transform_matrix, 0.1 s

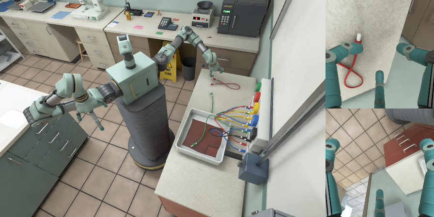R 218 -344 441, 0 0 -100, 57 82 0, 142, tips 0 -82 147, 71 41 147, -71 41 147. L 173 714 66, 0 46 -89, -87 44 23, 67, tips 0 41 144, 36 -21 143, -36 -21 144. Base. Camera 852 -349 1132, -51 33 -79, 63 77 -8
right matrix: -0.820 0.572 0.001 0.218 0.572 0.820 0.002 -0.344 0.000 0.002 -1.000 0.441; gripper: 0.142; thumb: 0.000 -0.082 0.147; index: 0.071 0.041 0.147; middle: -0.071 0.041 0.147
left matrix: -0.500 -0.866 0.002 0.173 -0.767 0.444 0.464 0.714 -0.403 0.230 -0.886 0.066; gripper: 0.067; thumb: 0.000 0.041 0.144; index: 0.036 -0.021 0.143; middle: -0.036 -0.021 0.144
base: 0.000 0.000 0.000

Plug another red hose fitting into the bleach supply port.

right matrix: -0.820 0.572 0.002 0.218 0.572 0.820 0.002 -0.344 0.000 0.003 -1.000 0.441
left matrix: -0.492 -0.870 -0.029 0.175 -0.781 0.427 0.455 0.713 -0.383 0.246 -0.890 0.066; gripper: 0.056; thumb: 0.000 0.036 0.139; index: 0.029 -0.017 0.135; middle: -0.029 -0.017 0.136
